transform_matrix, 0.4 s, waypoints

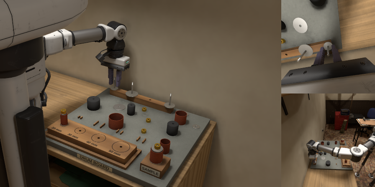R 868 130 879, 0 0 -100, 1 100 0, 24. Base. Camera -163 -486 1455, 80 38 -46, 46 -89 7
matrix: -1.000 0.007 0.002 0.868 0.007 1.000 -0.001 0.130 -0.002 -0.001 -1.000 0.879; gripper: 0.024
base: 0.000 0.000 0.000

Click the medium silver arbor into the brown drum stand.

matrix: -1.000 0.008 0.002 0.868 0.008 1.000 -0.001 0.130 -0.002 -0.001 -1.000 0.879; gripper: 0.000
